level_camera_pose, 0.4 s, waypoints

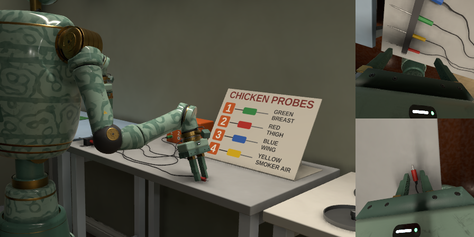R 83 446 1420, 26 94 -23, -67 0 -75, 27. L -333 309 1898, -1 100 0, 78 1 -62, 110. Base. Camera 461, 0 17 98, 100 -1 0
R521611605526594477433500425027 L417577724499600500578501438110 B500500500

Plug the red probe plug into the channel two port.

R521612605526594477433500425000
